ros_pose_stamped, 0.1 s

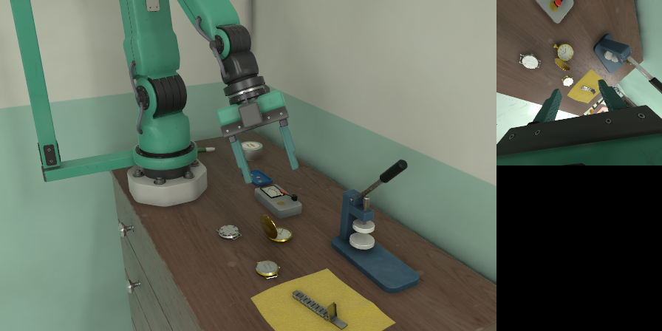R 300 92 149, 41 13 -90, 44 84 32, 70. Camera 912 -258 465, -82 41 -40, 45 89 0
pose: {position: {x: 0.3000, y: 0.0925, z: 0.1486}, orientation: {x: 0.259, y: 0.940, z: 0.119, w: 0.186}}
gripper: {position: 0.0698}

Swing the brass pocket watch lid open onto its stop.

finished: true
